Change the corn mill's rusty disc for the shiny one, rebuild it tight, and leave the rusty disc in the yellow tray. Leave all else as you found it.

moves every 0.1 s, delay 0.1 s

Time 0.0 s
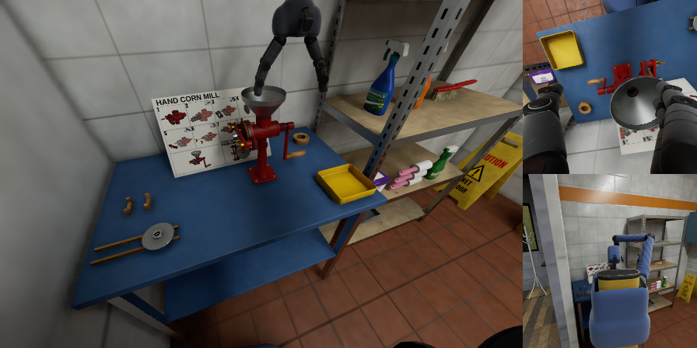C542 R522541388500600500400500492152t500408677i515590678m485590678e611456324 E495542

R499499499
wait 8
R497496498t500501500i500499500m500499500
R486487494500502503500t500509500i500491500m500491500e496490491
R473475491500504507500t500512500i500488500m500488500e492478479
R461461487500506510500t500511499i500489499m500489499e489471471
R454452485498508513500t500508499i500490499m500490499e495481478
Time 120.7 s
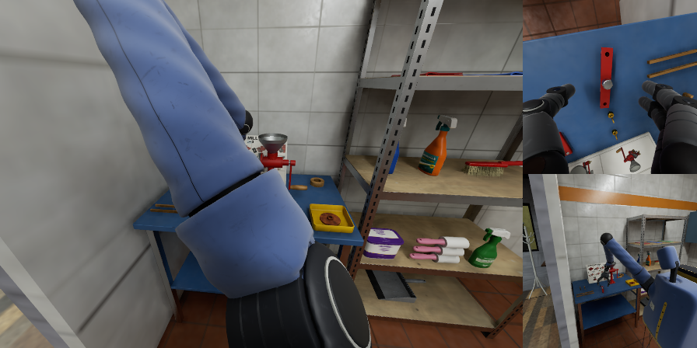C525 R460615430478597508409477534107t500431677i515561678m485560678e439459348 E425525

R499500499499500496500t500508500i500488500m500488500
R499500499499500496500t500509500i500488499m500488498
R499500499499500496500t500509500i500488494m500488493
R500501499499500496500t500510500i500488488m500488487
R500501499498499496500t500509499i500487483m500488484
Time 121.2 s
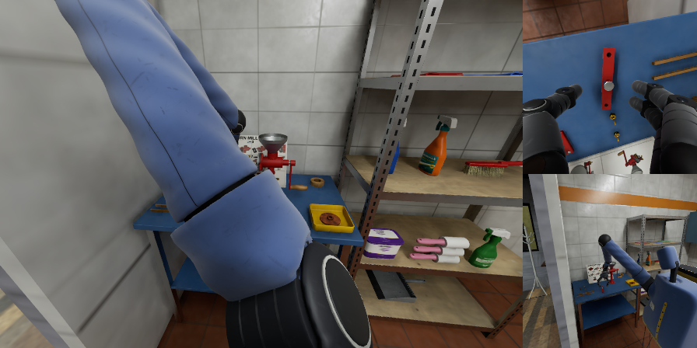C525 R460616430486599506407485534075t500444677i515542672m485541671e434462346 E425525

R499501499498499496500t500509498i500490487m500491488
R499501499499500496500t500511490i500497493m500497494
R500501499499500496500t500512487i500498499m500498499
R500500499499500496500t500512485i500499500
R499500499499500496500t500509495i500498500m500498500
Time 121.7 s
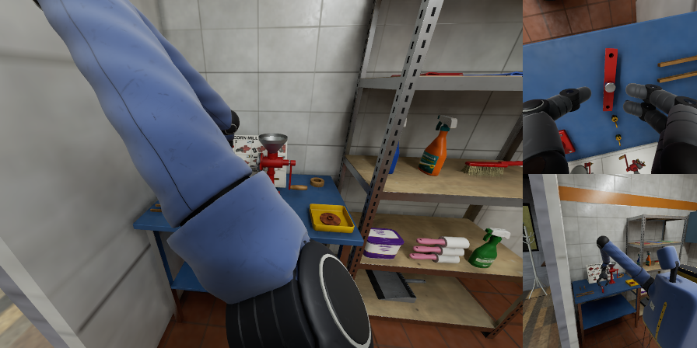C525 R459618430492600503406492534050t500460666i515533660m485532660e430465345 E425525

R499501499498500496500t500498503i500499500m500499500
R499501499498500496500t500499500
R500501499499500496500t500502495
R500500499t500503496
R500499499500500499500t500503498i500497499m500497499
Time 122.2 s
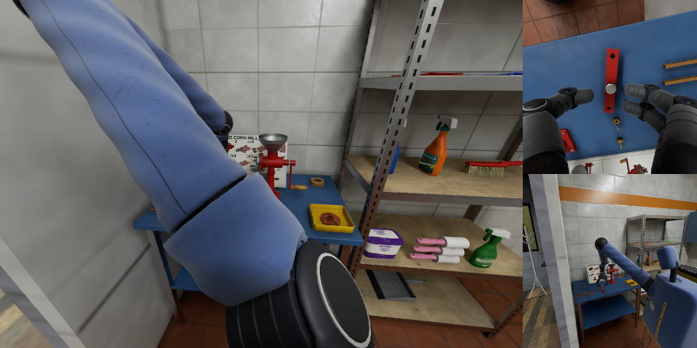C525 R459619430500600500406500534043t500465660i515531660m485531660e425468343 E425525

Rt500498500i500500499m500500499
Rt500502498i500498499m500498499
Rt500501499i500502501m500502501
R501506499
R500515500
R500521500
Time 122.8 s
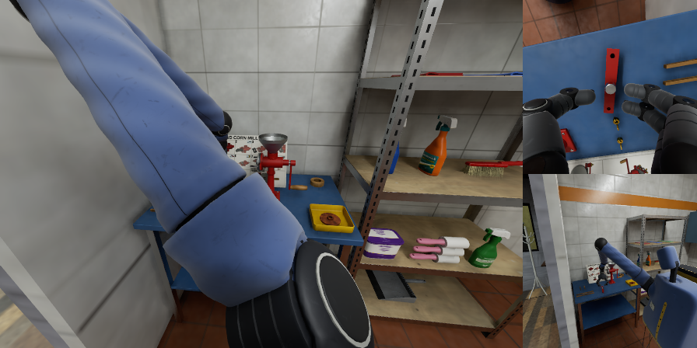C525 R459621431500600500406500534042t500467659i515531660m485531660e424471345 E425525

R501521500
R500520499
R500518499t500504500i500497500m500497500e499514515
R500512499t500506500i500495500m500495500
Ri500495500m500495500
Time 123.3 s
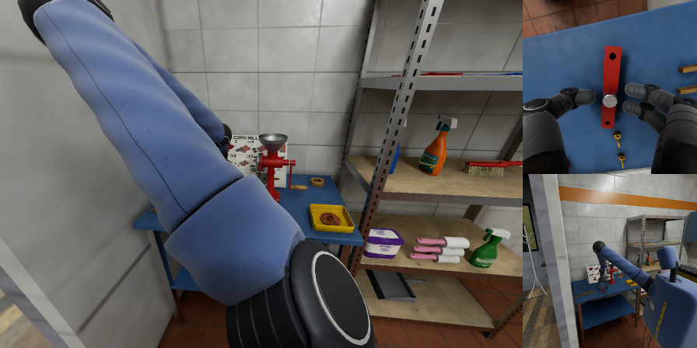C525 R459632431500600500406500534039t500469659i515530660m485530660e423476351 E425525

Rt500504500i500495500m500495500
Ri500495500m500495500
R501498499t500502500i500495500m500495500
Rt500503500i500495500m500495500
Rt500503500i500495500m500495500
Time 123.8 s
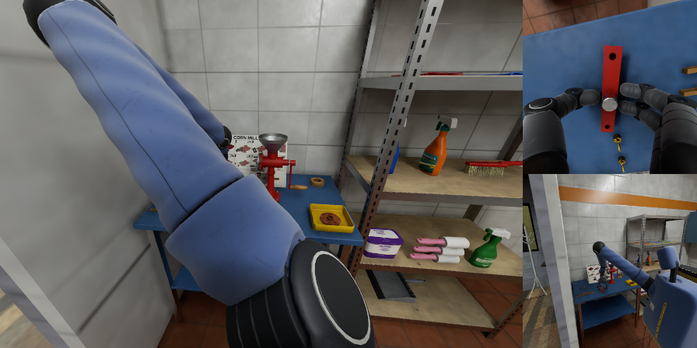C525 R458633431500600500406500534026t500474659i515523660m485523660e422476351 E425525

Rt500504500i500495500m500495500
Rt500504500i500500499m500500499
Rt500502498i500498498m500498498
Rt500505496i500494497m500494497
Rt500509494i500490496m500490496
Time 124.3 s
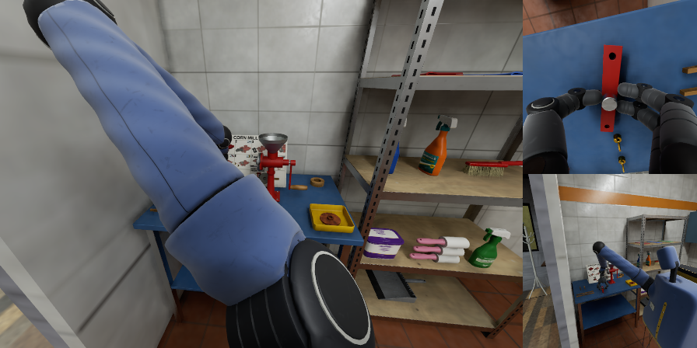C525 R458633431500600500406500534020t500477658i515520660m485520660e422476351 E425525

hold
Rt500510495i500491496m500491496
Ri500491497m500491497
hold
hold
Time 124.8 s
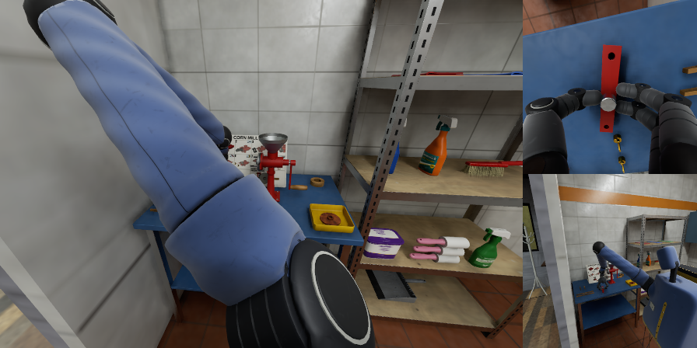C525 R458633431500600500406500534018t500477658i515518660m485518660e422476351 E425525

hold
R501484500500500499500
R501470503499499496500
R500466510497498489500
R500470517496498481500
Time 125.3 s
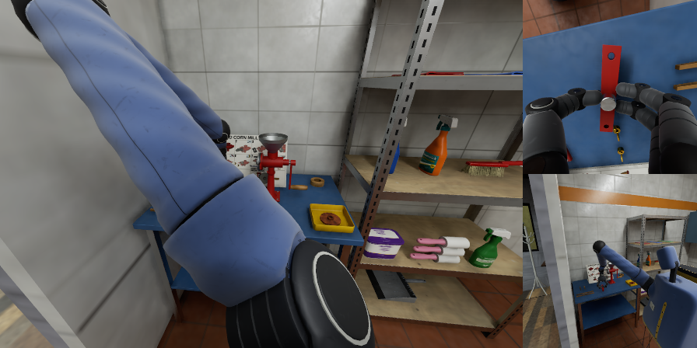C525 R459624433507600498406507533018t500477658i515518660m485518660e420474346 E425525

R500475523495497475500
R500478525494496472500
R501479526493496471500
R501479526493496471500
R502479525494496471500
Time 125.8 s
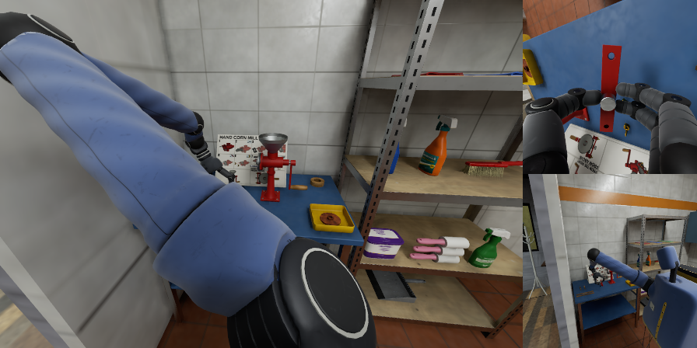C525 R460612446553584490419554524018t500477658i515518660m485518660e405494344 E425525

R502480525494496471500
R503480525494496471500
R506480525494496470500
R511478525494496471500e481576512
R515478524494496472500e485577510
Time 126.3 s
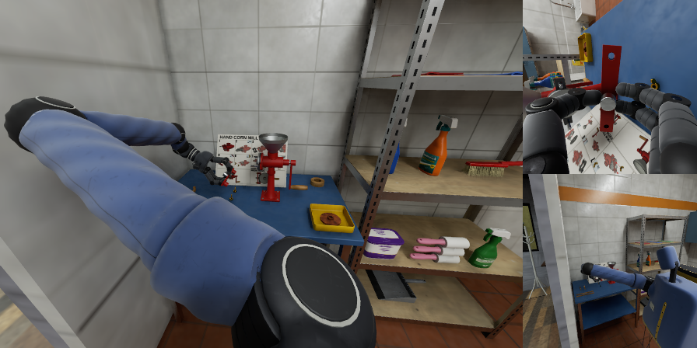C525 R464600460588545487456589511018t500477658i515518660m485518660e393527348 E425525

R520477521495496474500e488580506
R523477520495496475500e492584505
R525479517495497478500e498581507
R528482514496497481500e503575508
R531487508498497486500
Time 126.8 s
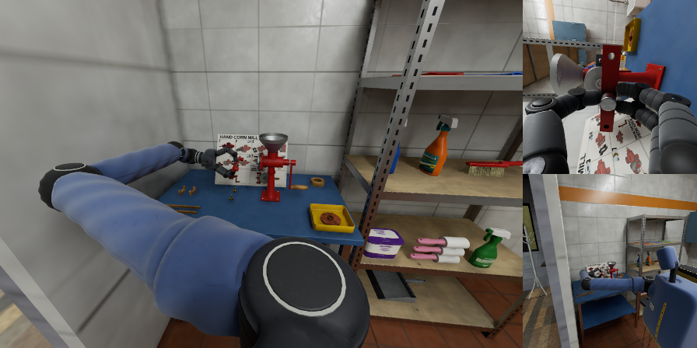C526 R475589470599507489493600501018t500477658i515518660m485518660e390564350 E425525

R532492501
R524496497
R512497497
hold
hold
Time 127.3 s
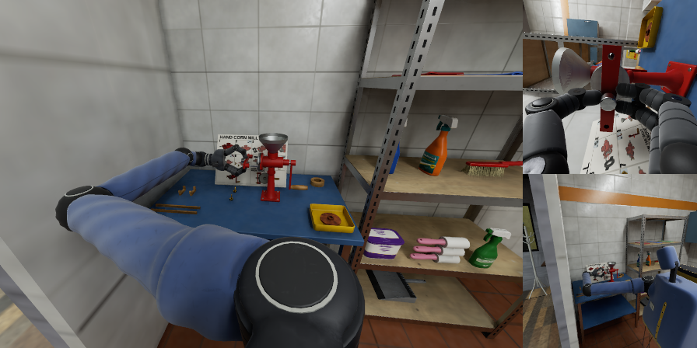C525 R485588471600500491500600500018t500477658i515518660m485518660e390573350 E425525

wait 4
R501498499
hold
hold
hold
R503498498500500499500
R505498498499501498500
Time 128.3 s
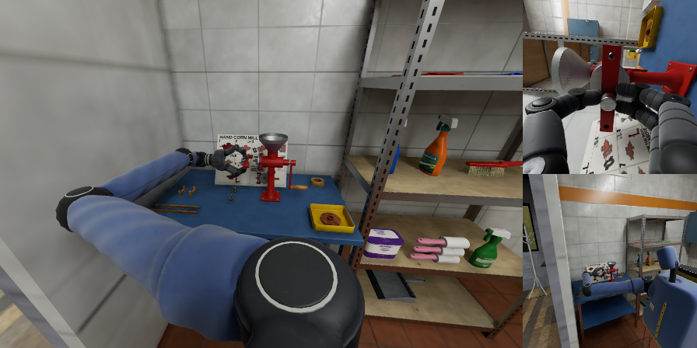C525 R485588471600500491500600500018t500477658i515518660m485518660e391574350 E425525

R506499498499501498500
R506498498
R506498498500500499500
R507498498
R507498498
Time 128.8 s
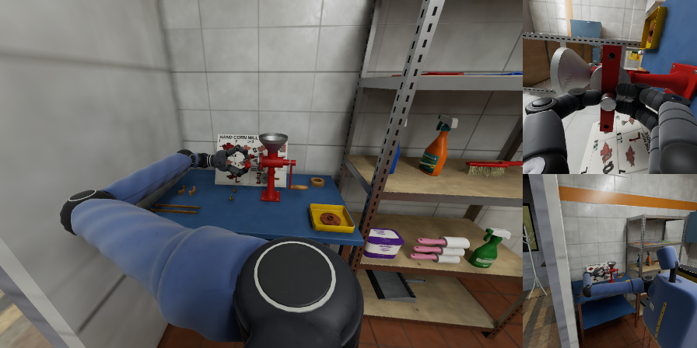C525 R488588470599497490503600499018t500477658i515518660m485518660e391578351 E425525

R506498498
R506498498
R507498498
R507497498
R507497498
